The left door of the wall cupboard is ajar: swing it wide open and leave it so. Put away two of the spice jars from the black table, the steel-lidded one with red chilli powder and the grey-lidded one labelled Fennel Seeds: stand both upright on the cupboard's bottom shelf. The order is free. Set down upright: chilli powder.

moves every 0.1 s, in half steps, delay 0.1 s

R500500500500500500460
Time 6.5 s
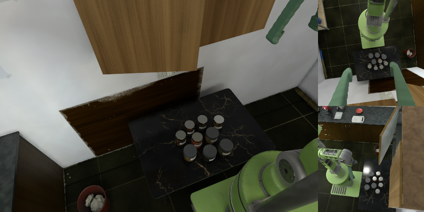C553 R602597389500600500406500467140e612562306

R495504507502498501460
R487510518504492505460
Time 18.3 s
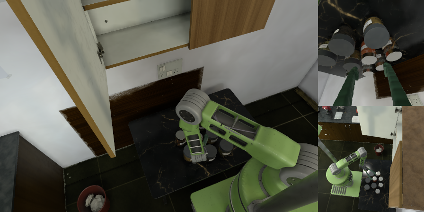C553 R549806412513571570402500519094e525652363

R500502500
R502516504
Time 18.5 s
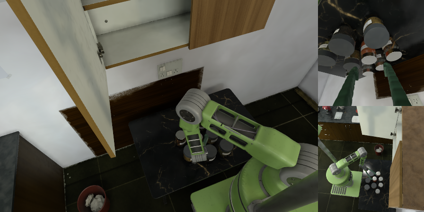C553 R549806412513571570402500518094e525652363

R505530511
R506542516
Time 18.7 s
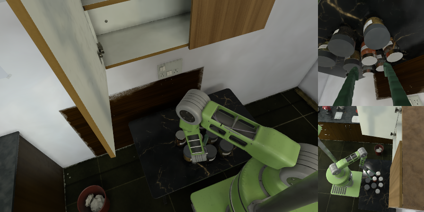C553 R549809413513571570402500519094e526656364

R507552517
R506554519
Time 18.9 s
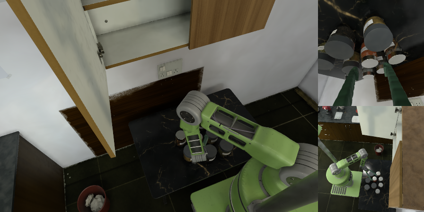C553 R550813415513571570402500519094e526658365

R503552520
R503548517
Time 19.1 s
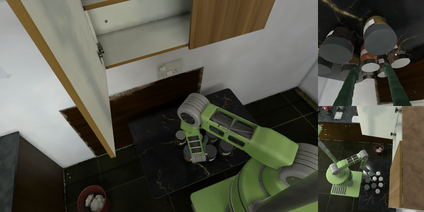C553 R550821417513570570402500519094e528667368

R502544514500498500473
R504536512
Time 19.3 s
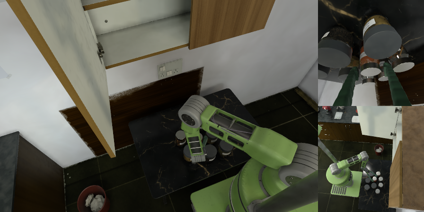C553 R551825418513570570402500519094e529670369

R503526510
R499512504
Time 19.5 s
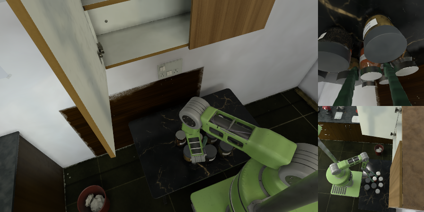C553 R551829420513570570402500518094e530675370

R500504500
hold
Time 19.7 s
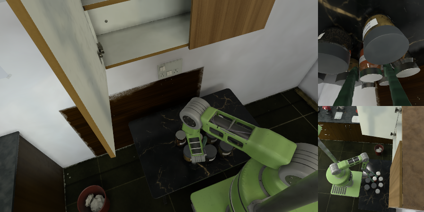C553 R551830420513570570402500518087e530676371

hold
hold
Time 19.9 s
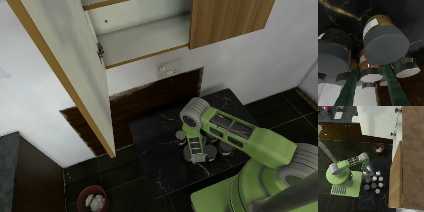C553 R551830420513570570402500518081e530676371

hold
hold
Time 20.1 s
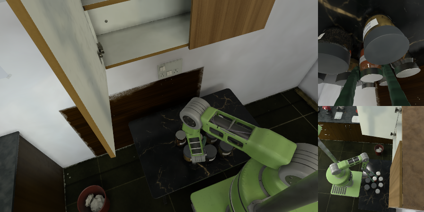C553 R551830420513570570402500518081e530676371

hold
hold
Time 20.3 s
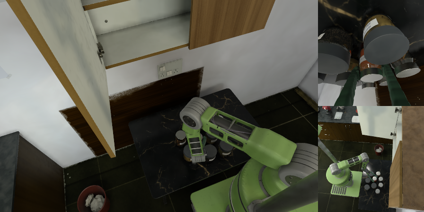C553 R551830420513570570402500518081e530676371

R500480500
R500458500
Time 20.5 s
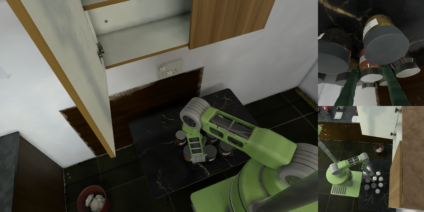C553 R551829420513571570402500518081e530676371

R500434500
R500416500
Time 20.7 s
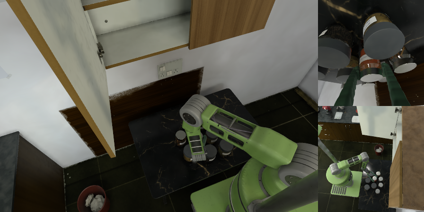C553 R551824420512571570402500518081e530671371

R500408500
R500410500
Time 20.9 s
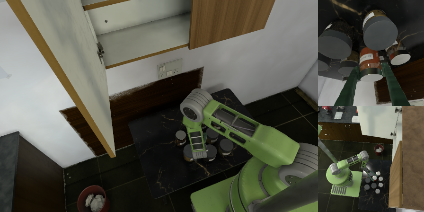C553 R551814420512571569402500517081e530662371

R500422500
R500436500
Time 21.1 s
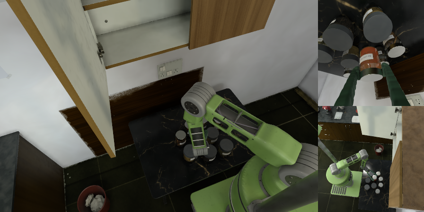C553 R551802420512571569402500518081e532648370

R500452500
R500466500
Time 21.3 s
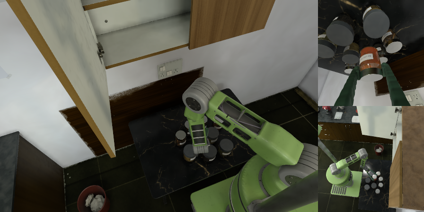C553 R551798420512571569402500518081e532644370

R500482500
hold
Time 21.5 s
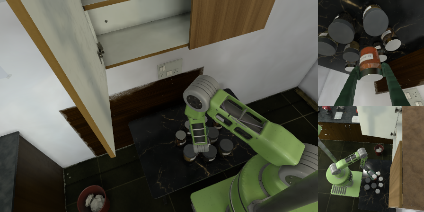C553 R551794420513571570402500518081e533640369

hold
R493482503500496500500
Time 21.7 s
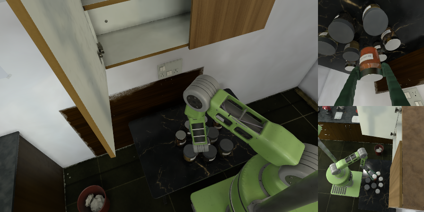C553 R551795420513571570402500518081e533640369

R485460504500490500500
R478438504498484499500
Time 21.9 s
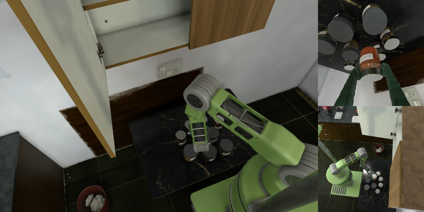C553 R550792420511571570401500516081e533639368

R470420508500480500500
R465410507500476500500
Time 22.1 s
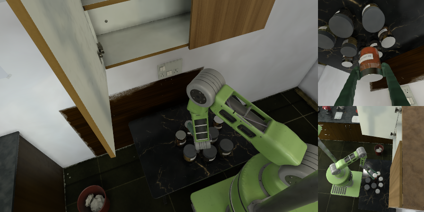C553 R546782421505571570400500507081e537627367

R464404506500474500500
R464400506502474501500
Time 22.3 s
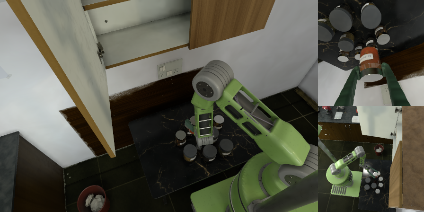C553 R543774422499571570400500499081e540621366

R464400506503474500500
R462402505501474498500
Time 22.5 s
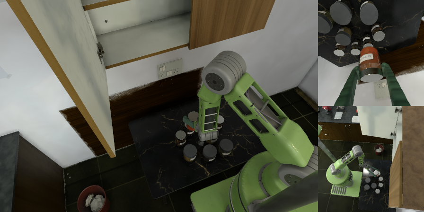C553 R539763422492571570401500489081e546610364

R462402505500474500500
R463400503502476501500
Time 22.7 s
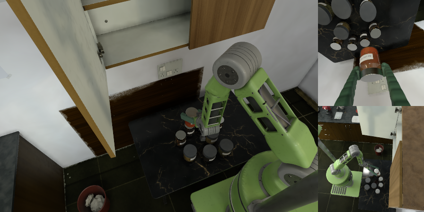C553 R534749423484571568403500476081e557595358

R464400502502476501500
R462400502502474501500
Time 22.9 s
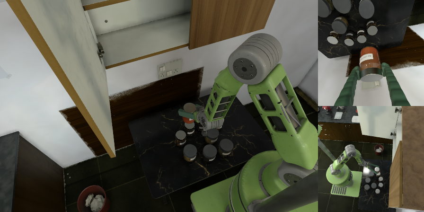C553 R530738423477571567406500467081e565586352

R464400502500476500500
R464402502500476500500
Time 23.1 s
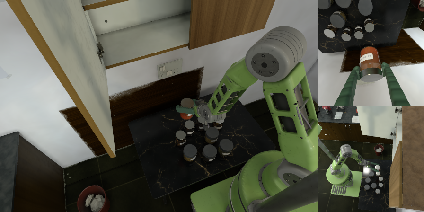C553 R527730423472571565408500460081e569582349

R463400501502476501500
R463400501502478501500
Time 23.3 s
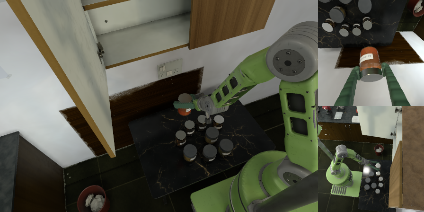C553 R523719424467571561412500452081e578575342

R464400499502480501500
R463400501502482501500
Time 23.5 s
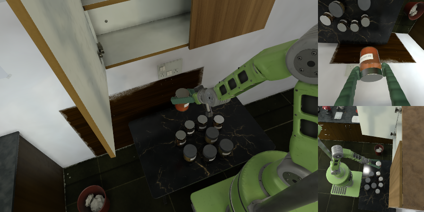C553 R517705423460571558418500443081e588569332

R463400501502484501500
R460400501502486501500
